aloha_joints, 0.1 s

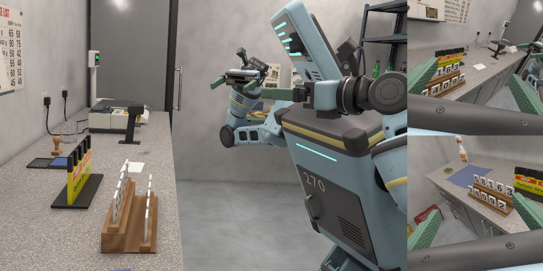R joints 54 66 56 141 -64 89 25, 287 -318 344, 76 58 -29, 60 -80 -1, 110. L joints 88 49 -6 134 -80 62 18, 381 150 381, 41 -91 -7, -91 -41 5, 110. Torso joints 395. Base. Camera 797 783 439, -36 -91 -21, -93 35 7
[1.545, 0.854, -0.103, 2.341, -1.399, 1.087, 0.320, 1.00, 0.942, 1.158, 0.973, 2.456, -1.113, 1.556, 0.443, 1.00, 0.395, 0.000, 0.000, 0.000]

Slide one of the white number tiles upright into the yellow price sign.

[1.543, 0.854, -0.102, 2.341, -1.398, 1.087, 0.318, 1.00, 0.942, 1.159, 0.972, 2.456, -1.114, 1.555, 0.444, 1.00, 0.395, -0.004, -0.033, 0.044]
